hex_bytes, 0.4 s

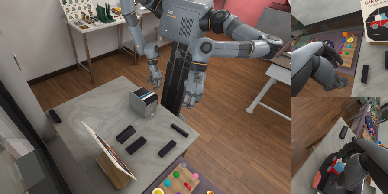R 86 689 845, -29 96 -2, 62 18 -77, 53, tips 17 13 124, 27 82 125, 6 82 125, -13 40 67. L 203 494 510, -4 99 13, 7 -12 99, 35, tips 16 -21 124, 26 -73 124, 6 -72 125, -13 -41 67. Base. Camera 854, 4 69 72, 100 -6 0

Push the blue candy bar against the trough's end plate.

5937648957178057E95FE800800800800800800800800800800800800800800800800800800A28800800800800800800800800800800800800800800800
